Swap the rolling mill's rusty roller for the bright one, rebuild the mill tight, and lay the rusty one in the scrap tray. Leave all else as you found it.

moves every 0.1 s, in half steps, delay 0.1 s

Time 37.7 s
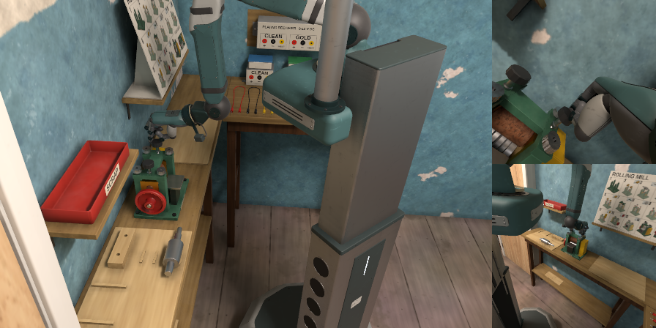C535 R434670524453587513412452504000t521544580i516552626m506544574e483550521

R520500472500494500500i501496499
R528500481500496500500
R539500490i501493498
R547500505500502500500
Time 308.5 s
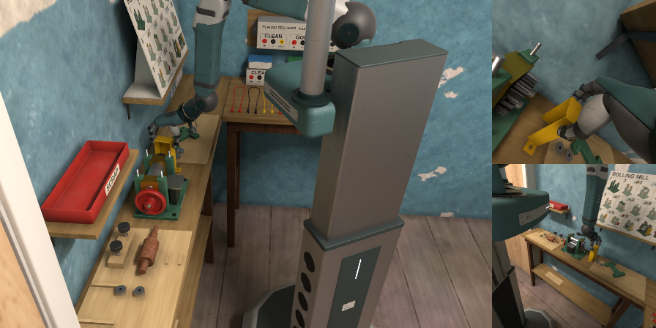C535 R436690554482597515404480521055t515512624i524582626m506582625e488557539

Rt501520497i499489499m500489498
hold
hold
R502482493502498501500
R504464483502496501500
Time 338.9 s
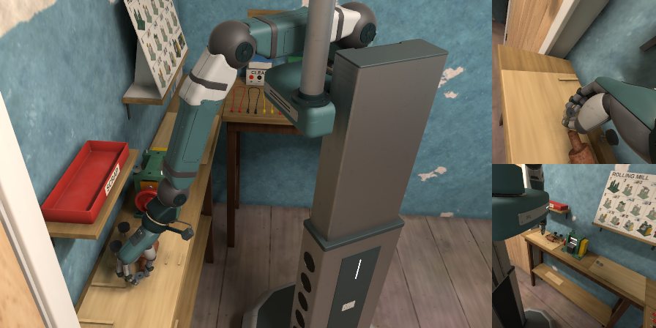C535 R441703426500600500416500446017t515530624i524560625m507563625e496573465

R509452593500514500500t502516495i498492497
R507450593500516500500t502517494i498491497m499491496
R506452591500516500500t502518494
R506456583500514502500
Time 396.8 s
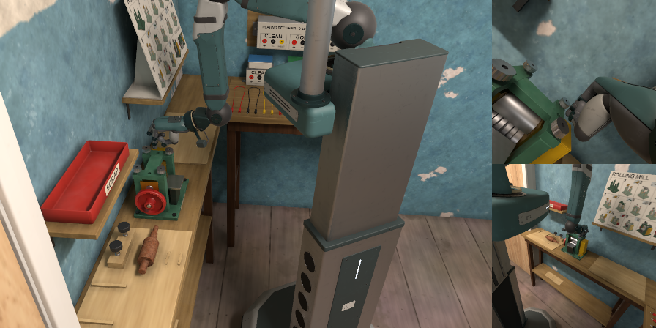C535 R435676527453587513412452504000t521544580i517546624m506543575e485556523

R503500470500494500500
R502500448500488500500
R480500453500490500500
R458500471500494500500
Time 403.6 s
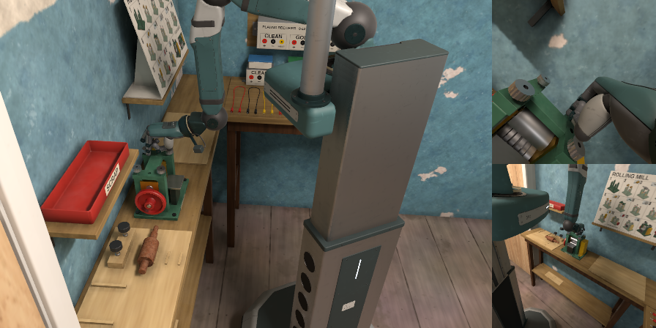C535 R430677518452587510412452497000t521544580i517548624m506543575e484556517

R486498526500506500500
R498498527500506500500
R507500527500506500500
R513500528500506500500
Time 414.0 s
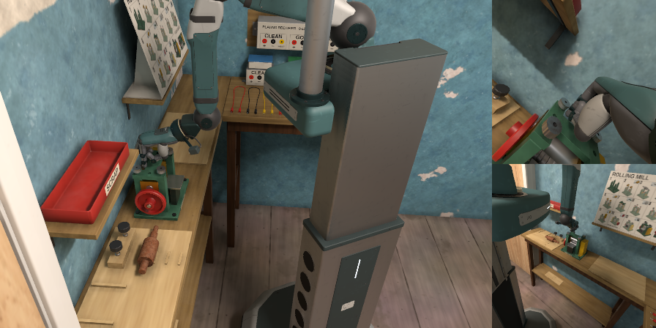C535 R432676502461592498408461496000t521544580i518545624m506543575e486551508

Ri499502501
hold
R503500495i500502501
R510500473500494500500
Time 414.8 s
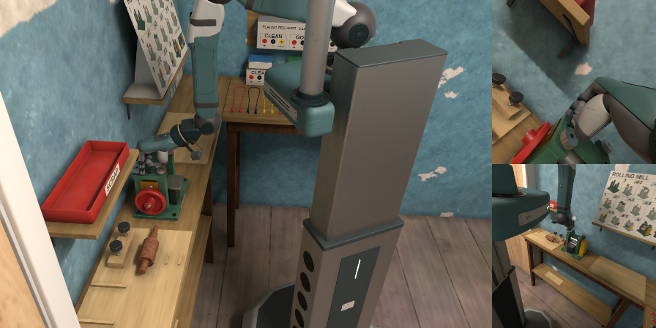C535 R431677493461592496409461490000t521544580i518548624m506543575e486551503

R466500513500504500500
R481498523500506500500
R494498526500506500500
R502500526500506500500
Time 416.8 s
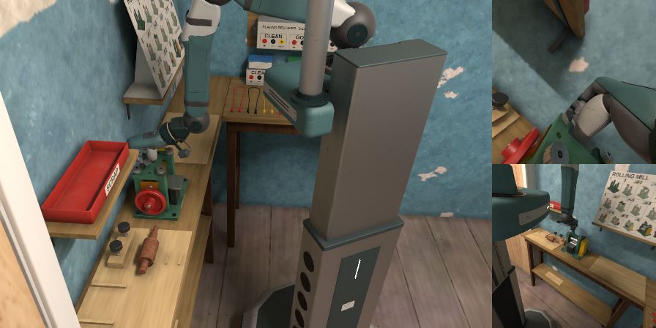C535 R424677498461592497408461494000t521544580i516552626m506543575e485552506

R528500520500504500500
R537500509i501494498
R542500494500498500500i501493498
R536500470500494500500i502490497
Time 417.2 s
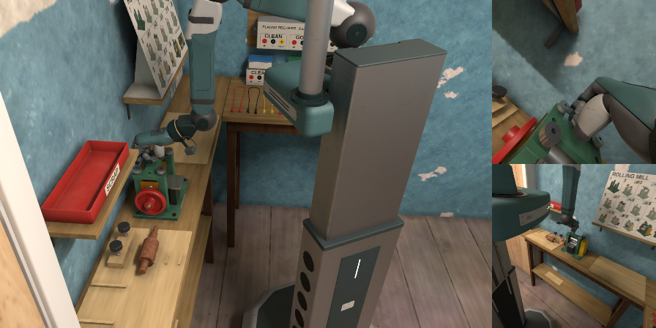C535 R430677502461592498408461496000t521544580i516552626m506543575e485552508

R521500452500490500500i501494498
R490502453502490500500i500499500
R465502467500494500500i500502501
R459498492
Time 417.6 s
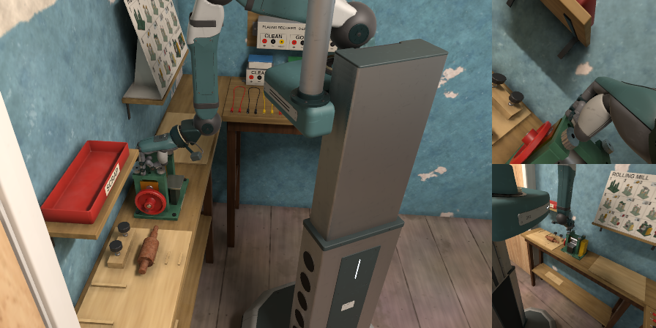C535 R431677493461592496409461489000t521544580i518546624m506543575e486552503

R468498512500504500500i500502501
R482500525500506500500
R493500529500506500500
R501500529500506500500
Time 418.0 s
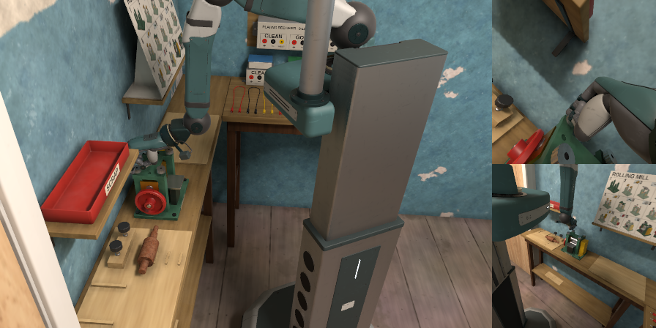C535 R425677496461592496408461492000t521544580i517550625m506543575e485553504

R509500527i500497499
R516500523500504500500i500496499
R525500518i500493498
R535500510i501491497
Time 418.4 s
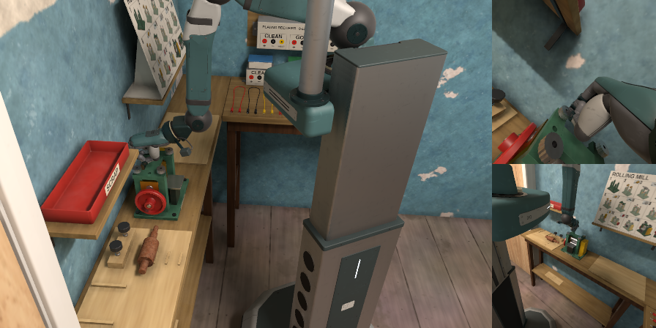C535 R426677501461592498408461495000t521544580i516554626m506543575e485552507

R543500498i501490497
R538500470500494500500i501490497
R522500449500488500500
R490502453502490500500i500501500
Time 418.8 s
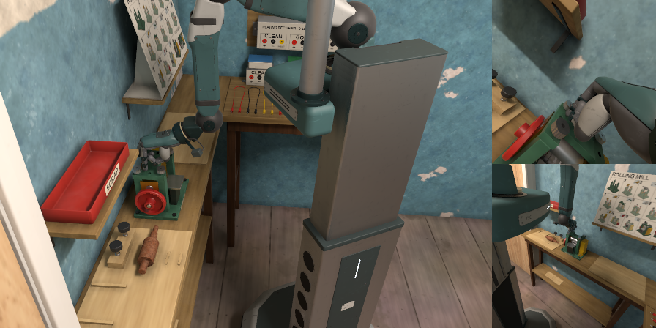C535 R433677497461592497408461493000t521544580i518545624m506543575e486552506

R463500468500494500500i500502501
R457498492
R466500513500504500500
R482500525500506500500i499502501
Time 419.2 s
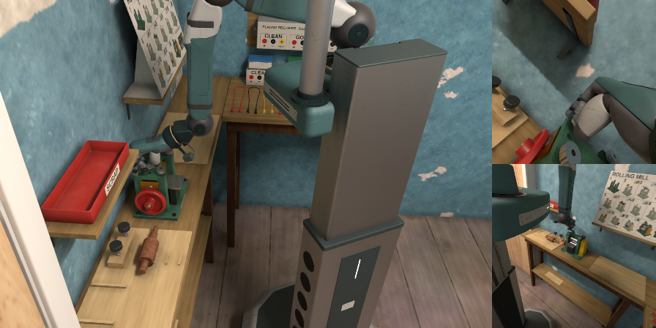C535 R426677493461592496409461490000t521544580i518546624m506543575e486552503

R493498529500506500500
R501498529500506500500
R509500529500506500500
R517500527i500498499
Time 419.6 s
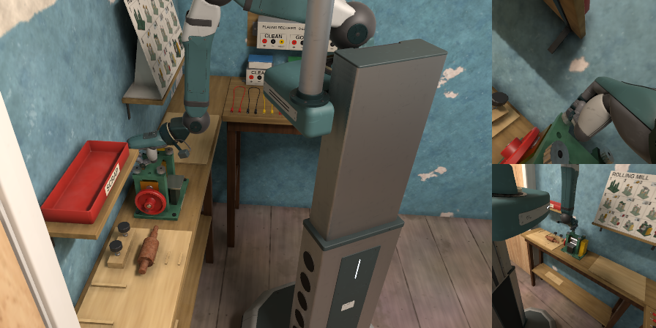C535 R424677498461592497408461494000t521544580i516552626m506543575e485553506

R526500520500504500500i501494498
R536500514i501492498
R541500506i502489497
R529500501i501491497
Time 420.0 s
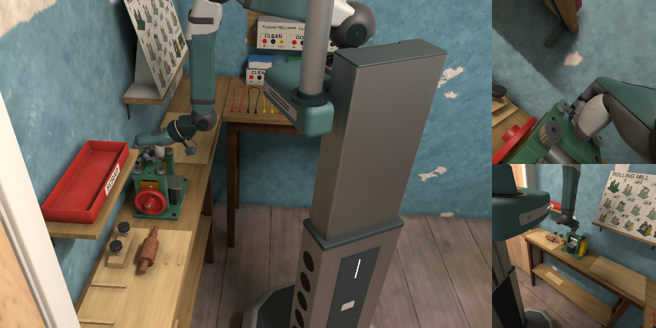C535 R430677502461592498408461496000t521544580i517550625m506543575e485552508

Ri500499500
Ri499503501
hold
R503500495
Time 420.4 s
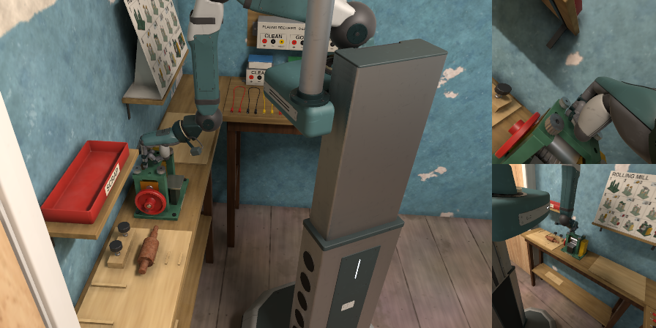C535 R432677502461592498408461496000t521544580i517546624m506543575e485552508

R509498471500494500500
R510500450500488500500
R487500450500490500500
R464500464500494500500
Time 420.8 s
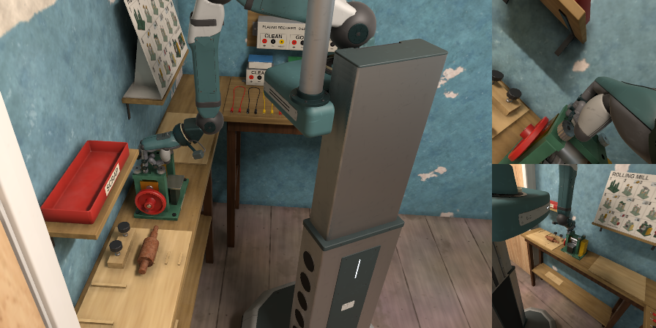C535 R433677495461592496408461491000t521544580i517546624m506543575e486552505

R459500492
R466500513500504500500
R480498526500506500500
R492498527500506500500
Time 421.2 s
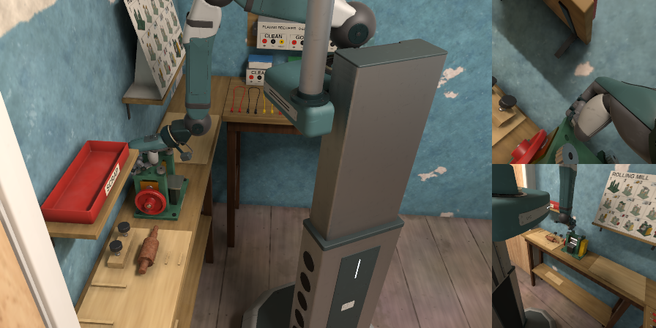C535 R425677494461592496408461491000t521544580i517547624m506543575e486553504

R501500529500506500500i500501500
R510500531500506500500
R519500528
R530502521500504500500i501496499
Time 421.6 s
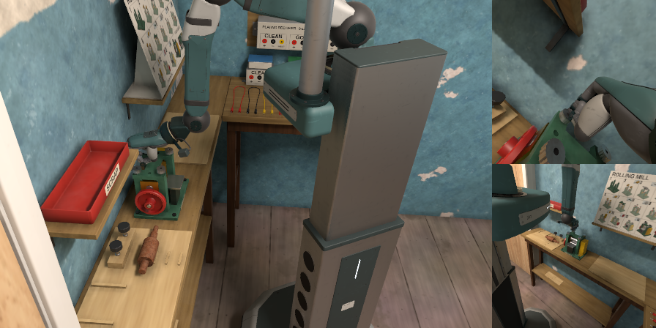C535 R424677500461592498408461495000t521544580i517551626m506543575e485552507

R540502513i501495499
R545502505i501493498
R529500499
Ri500499500
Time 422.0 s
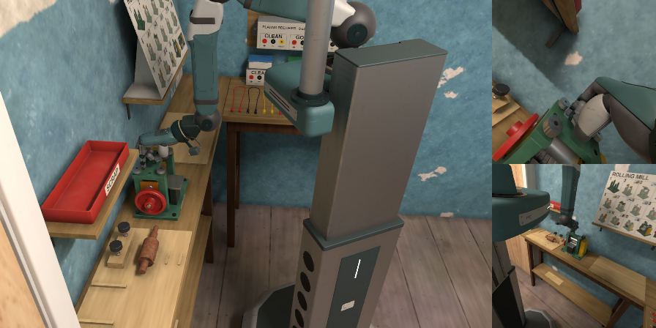C535 R432677502461592498408461496000t521544580i518547624m506543575e485552509

Ri500501500
hold
R502496501
R511478501
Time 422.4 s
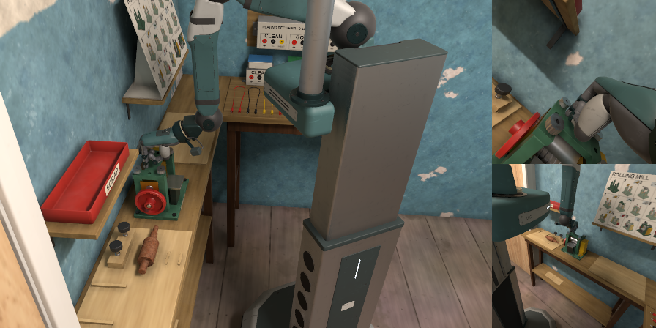C535 R432677502461592498408461496000t521544580i518545624m506543575e485552508

R521464501
R538470503
R552482504
R554490501
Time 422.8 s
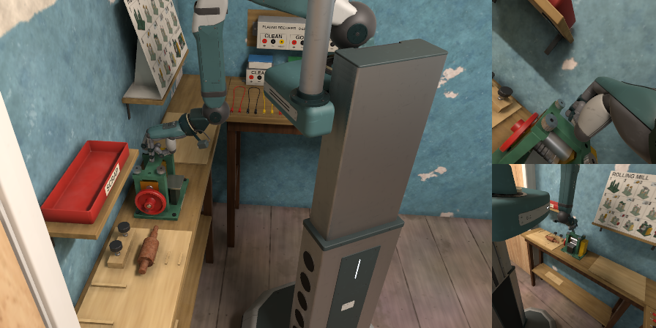C535 R439671502461592498408461496000t521544580i518545624m506543575e487546508

R549498498
R540514494500498498500
R529528493
R515528494500498500500
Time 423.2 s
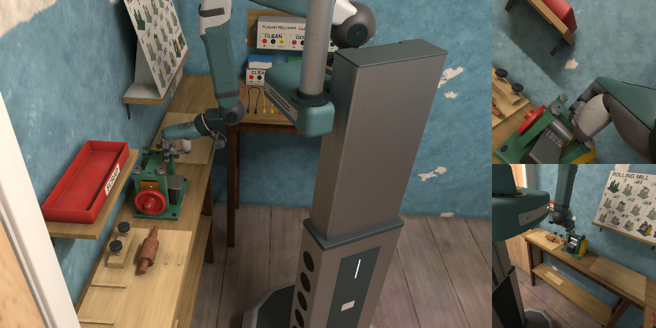C535 R448672502461592498408461495000t521544580i518545624m506543575e487546508

R505520497
R502510500
hold
hold
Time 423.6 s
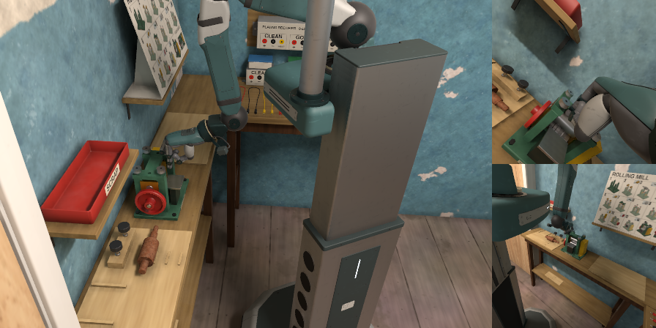C535 R450676501461592497408461495000t521544580i518545624m506543575e486551507

hold
R508500473500492500500
R512500448500486500500
R489500449500488500500
R465500465500492500500
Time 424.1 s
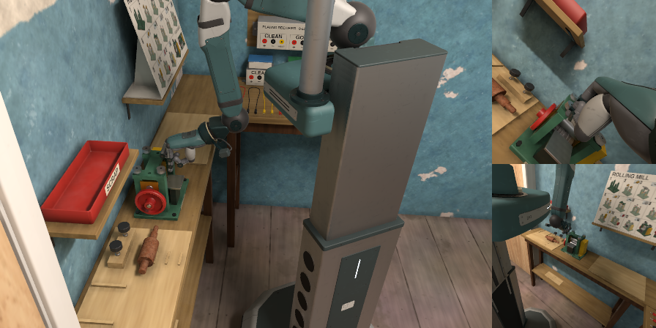C535 R451676496461592496409461490000t521544580i518545624m506543575e486551503

R458500490500498500500
R466500513500504500500
R481500523500506500500
R494498526500506500500
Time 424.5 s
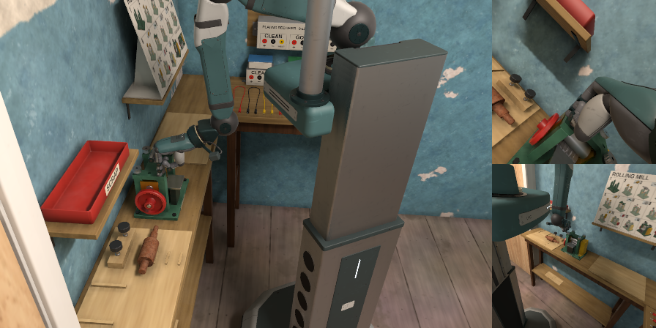C535 R443676493461592495409461488000t521544580i518545624m506543575e486550502

R501500531500508500500i499502501
R510500533i499502501
R521500528500506500500i499499500
R527500518i500496499
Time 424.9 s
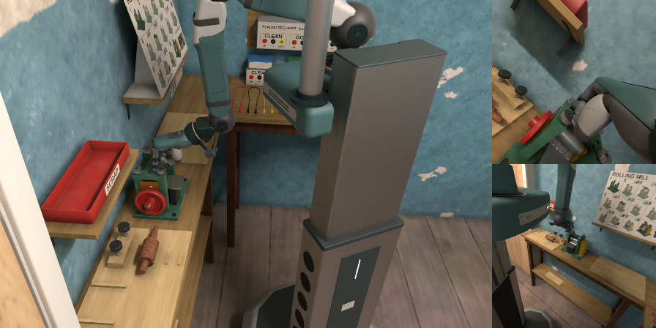C535 R442676498461592497408461492000t521544580i516552626m506543575e486550505

R535500508i501493498
R540500496i501494498
R538500472500492498500i501493498
R523500453500488500500i501494498
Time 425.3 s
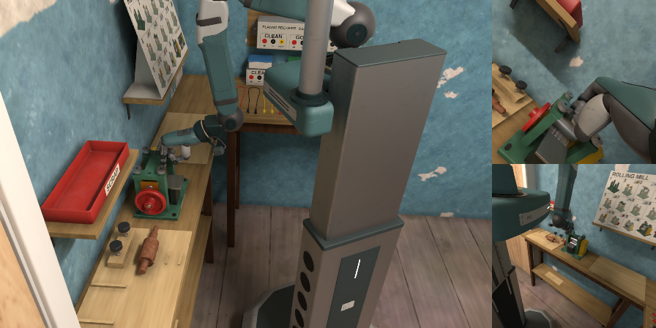C535 R448676501461592497408461494000t521544580i517550625m506543575e486551507

R491502455500490500500i500501500
R463502468500494500500
R459500492i500502501
R468498512500504500500
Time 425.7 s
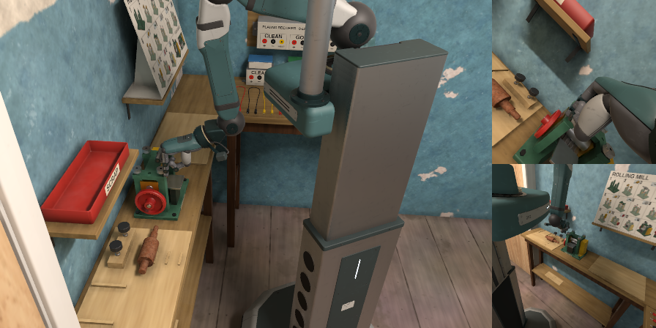C535 R447676492461592495409461487000t521544580i518545624m506543575e486551501

R481498523500506500500
R492498527500506500500i499502501
R501500529500506500500
R509500529500506500500
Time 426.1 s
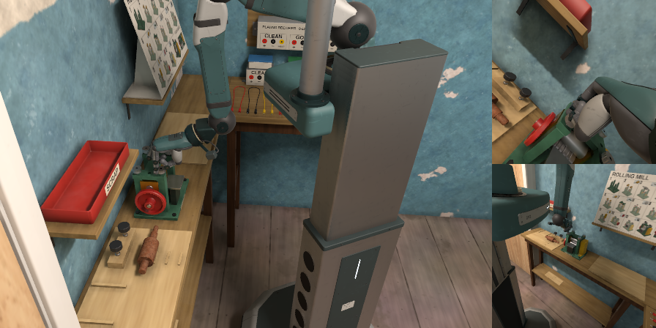C535 R442676495461592496409461490000t521544580i517550625m506543575e486550504

R518500524500506500500i500497499
R525500518i500497499
R535502510
R543502498i501494498
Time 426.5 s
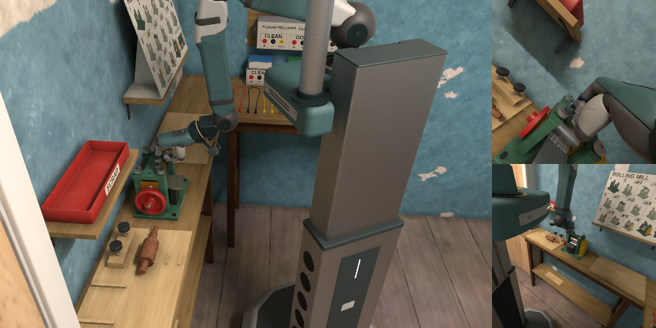C535 R444676500461592497408461494000t521544580i516555626m506543575e486551507

R539500474500494500500i501491498
R525500451500488500500i501490497
R491502447502488500500i501493498
R462500464500492500500i500498499
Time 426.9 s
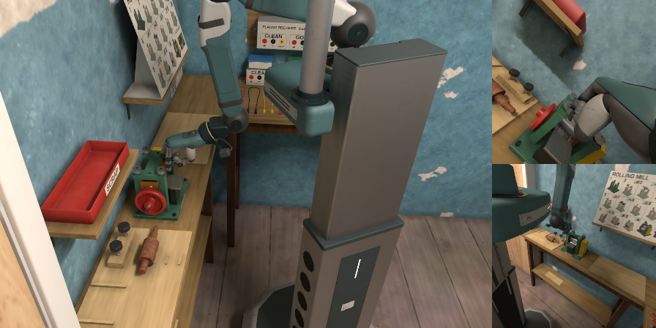C535 R451676496461592495409461490000t521544580i517548625m506543575e486551503

R459500492500500500500i500501500
R468500514500504498500
R483498523500506500500
R492498527500506500500i500502501
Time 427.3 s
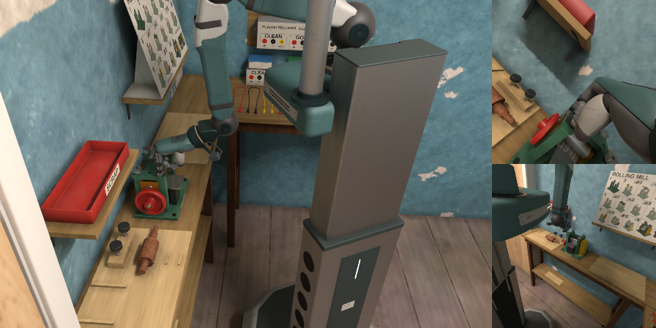C535 R443676493462592495409461488000t521544580i518545623m506543575e486551502

R501500531500506500500i499502501
R510500533500506500500i499502501
R521500526500504500500i500498499
R527500518500504500500
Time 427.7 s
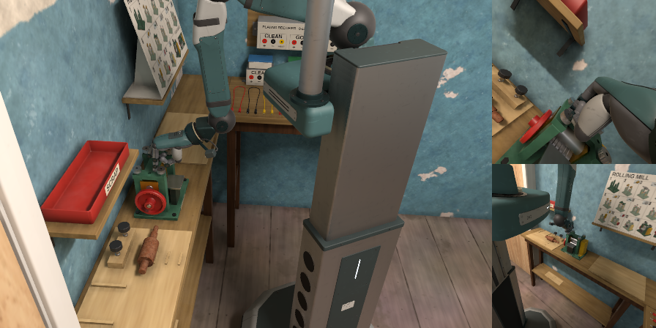C535 R442676498461592497408461493000t521544580i516552626m506543575e486551506

R533500508i500496499
R540500496500498500500i501494498
R539500474500492500500i501492498
R527500452500488500500
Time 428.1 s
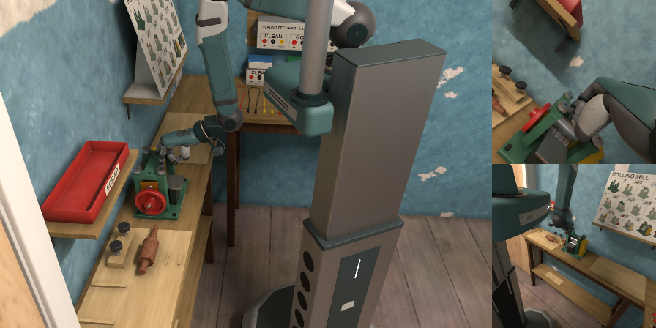C535 R448676501461592497408461494000t521544580i516556627m506543575e486551507

R492502444500488500500i501495499
R464502462500492500500
R459500492500498498500i500499500
R469498516500504498500i500501500
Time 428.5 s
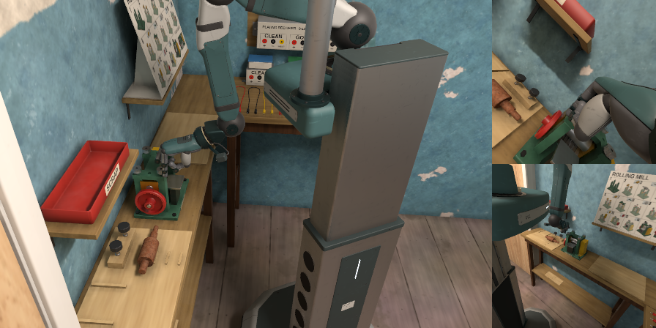C535 R447677491461592495409460487000t521544580i517547624m506543575e486551501

R483498525500506500500
R492500527500506502500
R501500531500506500500i499502501
R510500533500506500500
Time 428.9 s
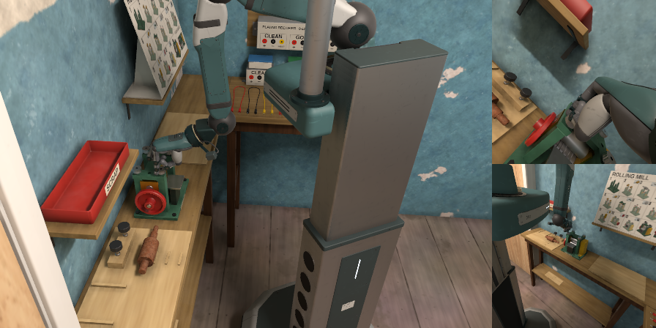C535 R442676495461592496409461490000t521544580i518548625m506543575e486551504

R521500526500504500500i500498499
R527500518500504500500
R536502512i501495498
R543502508i501494498
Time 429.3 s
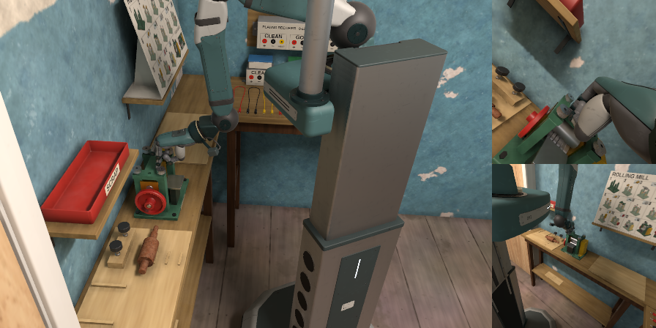C535 R444676501460592497408460494000t521544580i516552626m506543575e486551507

R530500503i501496499
R511500501
hold
Ri499502501
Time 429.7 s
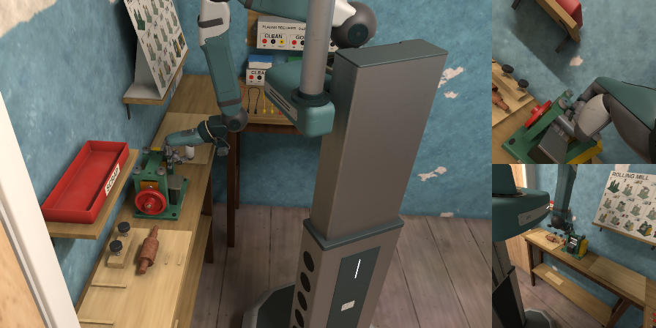C535 R450676501461592498408460494000t521544580i518545624m506543575e486552507

R503498495
R510498473500494500500
R510500450500488500500
R487500450500488500500
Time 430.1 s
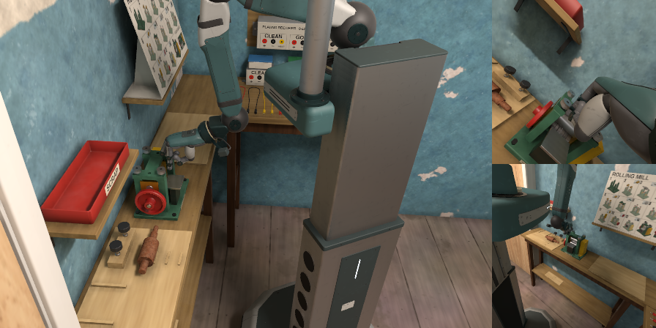C535 R451676499461592497408461493000t521544580i517546624m506543575e486552505

R464500464500492500500
R459500492500498500500
R466500514500504498500
R481500523500506498500
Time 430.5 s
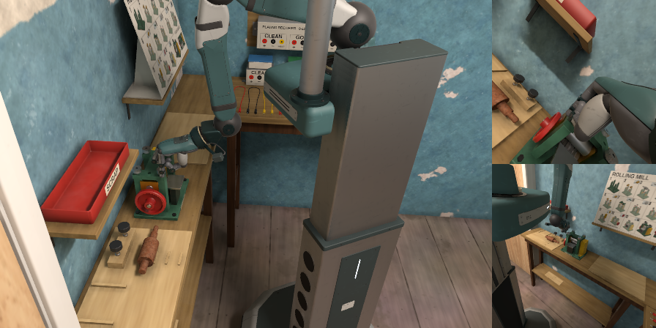C535 R445677492461592495409461487000t521544580i517546624m506543575e486551501

R494498524500506500500
R503500530500506500500i500501500
R510500531500506500500
R519500526500506500500
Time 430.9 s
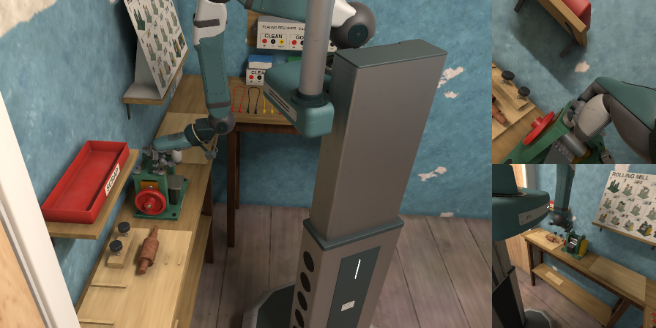C535 R441676496461592496408461491000t521544580i517551625m506543575e486551505

R529502518
R537502509
R544502495i501495499
R538500472500492500500
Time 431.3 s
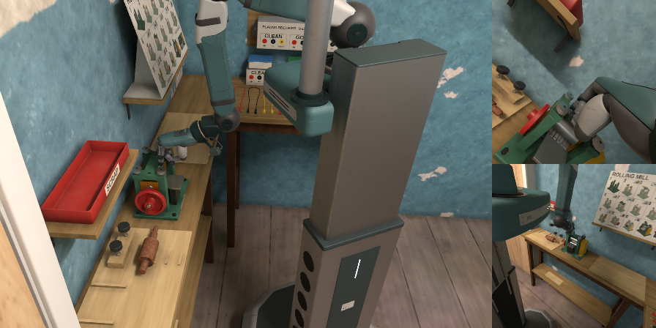C535 R446676501461592498408461494000t521544580i517550625m506543575e486551507

R521500453500488500500
R491502455500490500500
R465500467500494500500i500501500
R459500492
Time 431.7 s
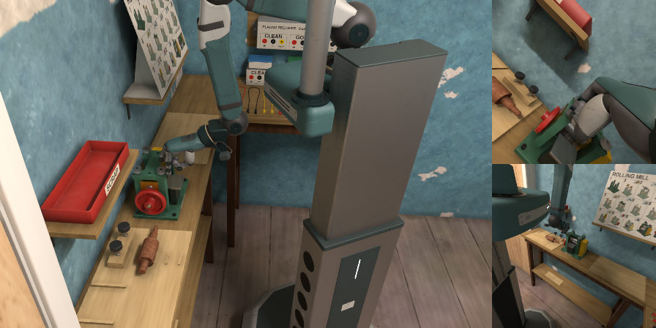C535 R450677493461592495409461488000t521544580i518547624m506543575e486552502

R466500513500504500500
R482500525500506500500i500499500
R493498529500506500500i500499500
R501500529500506500500i500497499
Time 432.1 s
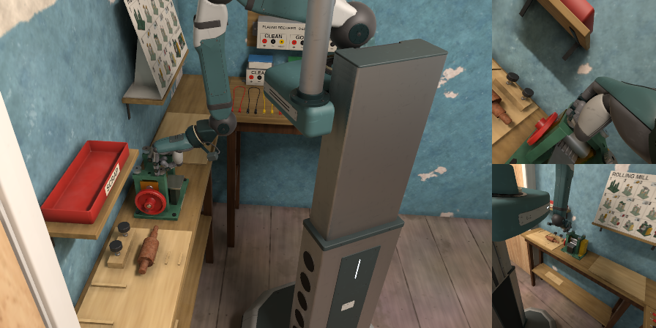C535 R442677494461592496409461489000t521544580i517549625m506543575e486551503

R509500527500506500500i500497499
R518500524i500495498
R527500518500504500500
R537500509
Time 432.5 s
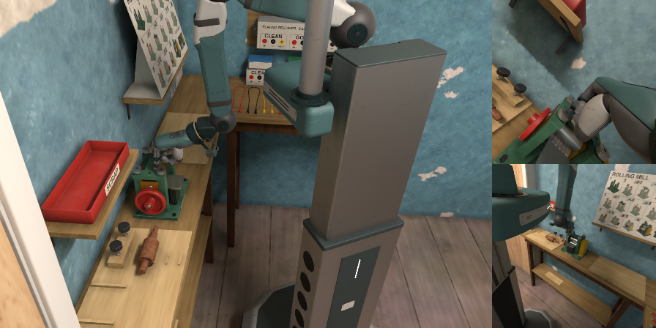C535 R443677499461592497408461493000t521544580i516553626m506543575e486551506

R545502497500498498500i501494498
R538502472500492500500i501495499
R521500453500488500500
R491500455500490500500i500501500
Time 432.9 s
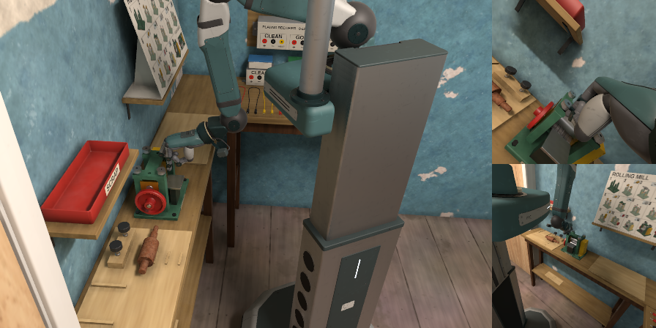C535 R450677498461592497408461492000t521544580i518545624m506543575e486552505

R464500470500494500500i499503501
R459500492
R468500512500504500500i500501501
R481500523500506500500i500501500
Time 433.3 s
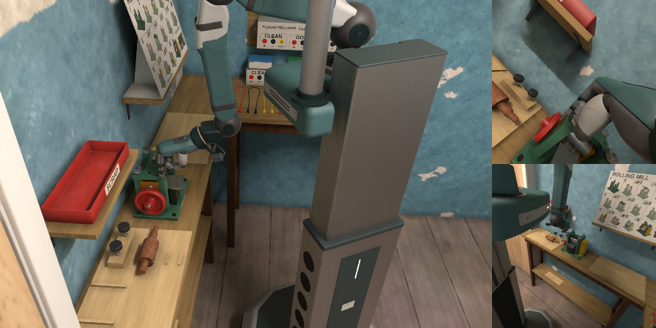C535 R445677492461592495409461487000t521544580i517548624m506543575e486551501

R492498527500506500500
R501500529500506500500
R510500531500506500500i500499500
R521500526500506498500i500497499
